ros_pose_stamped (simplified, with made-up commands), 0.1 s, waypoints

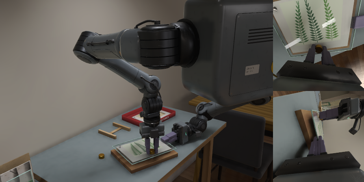R 401 -16 41, -8 99 -13, -1 13 99, 4. L 330 94 59, -1 0 -100, -26 -96 0, 25. Base. Camera -593 636 682, 84 -43 -32, -46 -89 -1
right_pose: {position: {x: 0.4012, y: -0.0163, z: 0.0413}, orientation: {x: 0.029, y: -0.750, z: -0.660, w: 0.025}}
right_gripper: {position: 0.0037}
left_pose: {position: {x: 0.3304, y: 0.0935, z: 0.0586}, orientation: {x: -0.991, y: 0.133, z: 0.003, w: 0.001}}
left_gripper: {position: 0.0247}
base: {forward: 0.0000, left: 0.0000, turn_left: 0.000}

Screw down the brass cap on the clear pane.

right_pose: {position: {x: 0.4013, y: -0.0162, z: 0.0406}, orientation: {x: 0.029, y: -0.749, z: -0.662, w: 0.026}}
right_gripper: {position: 0.0041}
left_pose: {position: {x: 0.3325, y: 0.0933, z: 0.0584}, orientation: {x: -0.933, y: 0.360, z: -0.001, w: 0.000}}
left_gripper: {position: 0.0000}
base: {forward: 0.0004, left: -0.0002, turn_left: 0.000}
